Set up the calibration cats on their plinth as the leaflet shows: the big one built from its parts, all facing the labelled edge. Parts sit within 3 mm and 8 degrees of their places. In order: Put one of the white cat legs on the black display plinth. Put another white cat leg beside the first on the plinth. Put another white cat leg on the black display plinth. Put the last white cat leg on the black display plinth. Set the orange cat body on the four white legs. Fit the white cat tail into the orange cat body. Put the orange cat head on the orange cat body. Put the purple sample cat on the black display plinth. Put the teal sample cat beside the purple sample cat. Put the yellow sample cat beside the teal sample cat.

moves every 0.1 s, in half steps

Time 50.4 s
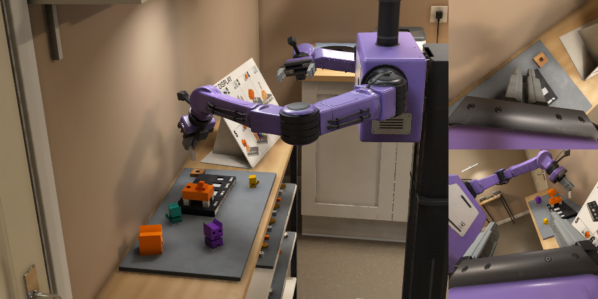C522 R553654778472507404406518529094e651664836 L466683707470581550586501551011e540636618

L494494413501574498500
L495498412501574498500
L496502414501574498500
L497506417501572498500
L498512424500562500500
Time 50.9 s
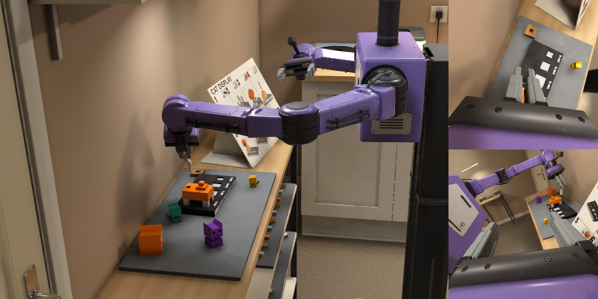C522 R552654778472507404406518529094e651664836 L465683688502581559600500497011e540636619

L499516436500550500500
L499520451498534499500
L500524467498522499500
L500526482
L499524493
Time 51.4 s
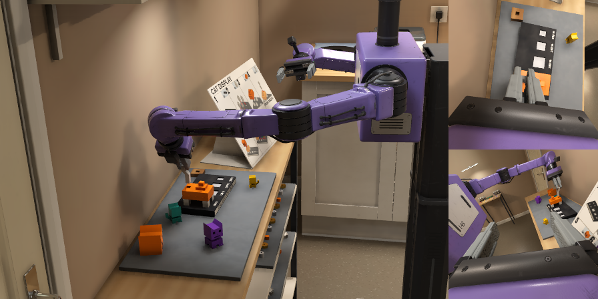C522 R552654778472507404406518529094e651664836 L465688678517581557596500471011e536636625

hold
L500506500
hold
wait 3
L500504500
L500506500
